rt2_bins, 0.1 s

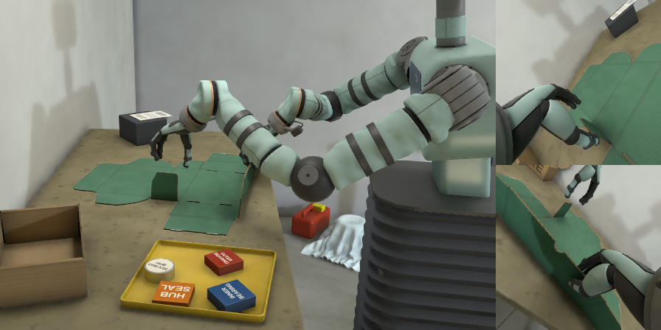R 487 -59 47, 7 1 -100, 99 11 7, 0, tips 15 36 102, 19 46 104, 4 46 104. L 659 100 102, 9 -6 -99, -96 26 -10, 61, tips 13 -2 104, 17 -76 105, 4 -76 105. Base. Camera 307 1300 537, 13 -93 -34, -99 -15 4

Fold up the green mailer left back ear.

0 128 128 128 128 128 128 255 128 128 128 128 128 128 128 128 128 114 138 130 129 127 134 62 128 128 128 128 128 128 128 128 128 128 128 128
